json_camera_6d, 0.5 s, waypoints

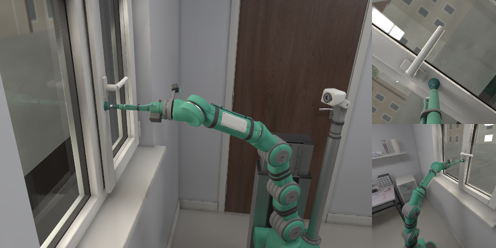R -275 -61 1032, -99 -6 12, 9 38 92, 40. Camera 1754, 1 -92 -39
{"arm": {"position": [-0.275, -0.061, 1.032], "rotation": [0.100, -0.924, 0.369, 0.088, 0.378, 0.922], "gripper": 0.040}}

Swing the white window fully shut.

{"arm": {"position": [-0.292, -0.062, 1.034], "rotation": [0.100, -0.924, 0.369, 0.088, 0.378, 0.922], "gripper": 0.040}}
